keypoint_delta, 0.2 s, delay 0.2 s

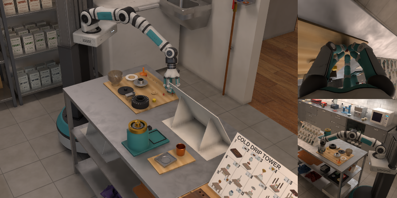R 168 1334 2176, 4 93 -38, 10 -38 -92, 18, tips 0 -17 146, 15 -5 146, 10 13 146, -10 15 146, -16 -5 146. Base. Camera 2146, 1 54 84, 100 -1 0

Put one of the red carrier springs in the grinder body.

R500501500500498495499503506t500505500i496501501m497497501r502497500l504501501 B500500500
